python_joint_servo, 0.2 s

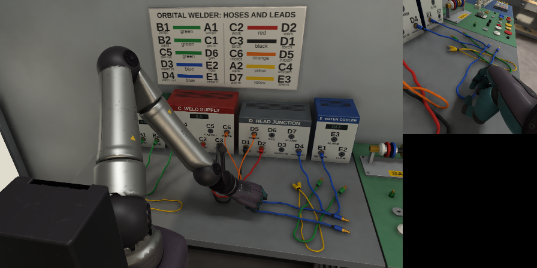R joints -18 56 -42 127 4 -21 91, 443 -215 30, 41 2 -91, 5 -100 0, 7, tips 18 31 106, 18 63 108, 6 43 74, -10 40 66, -22 39 59. Torso joints 691. Base. Camera -333 -265 761, 83 21 -53, 21 -98 -5
arm.servo_j([-0.318, 0.978, -0.742, 2.215, 0.067, -0.361, 1.585])
arm.gripper.move(0.007)
arm.move_thumb(0.018, 0.031, 0.106)
arm.move_index(0.018, 0.063, 0.108)
arm.move_middle(0.006, 0.043, 0.074)
arm.move_ring(-0.010, 0.040, 0.066)
arm.move_little(-0.022, 0.039, 0.059)
torso.move(0.691)
base.move(0.000, 0.000, 0.000)

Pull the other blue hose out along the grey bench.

arm.servo_j([-0.312, 1.066, -0.707, 2.155, 0.114, -0.370, 1.604])
arm.move_thumb(0.017, 0.031, 0.106)
arm.move_index(0.018, 0.062, 0.107)
arm.move_little(-0.021, 0.039, 0.059)
